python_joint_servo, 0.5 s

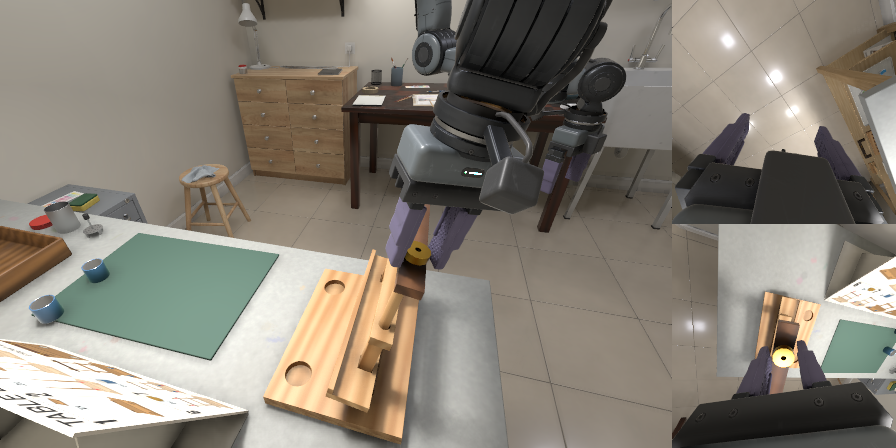R joints 88 5 -135 46 -68 28 -23, 583 -216 298, -17 -16 -97, -37 -90 21, 37. L joints 5 1 7 86 30 -91 -37, 444 336 169, 0 0 -100, 0 -100 0, 94. Torso joints 658. Base. Camera 776 -413 513, -73 39 -56, 49 87 -4
right.servo_j([1.531, 0.089, -2.351, 0.801, -1.188, 0.497, -0.404])
right.gripper.move(0.037)
left.servo_j([0.085, 0.015, 0.122, 1.493, 0.517, -1.580, -0.640])
left.gripper.move(0.094)
torso.move(0.658)
base.move(0.000, 0.000, 0.000)

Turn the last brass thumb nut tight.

right.servo_j([1.528, 0.096, -2.335, 0.803, -1.196, 0.483, -1.510])
left.servo_j([0.085, 0.014, 0.123, 1.491, 0.517, -1.578, -0.640])
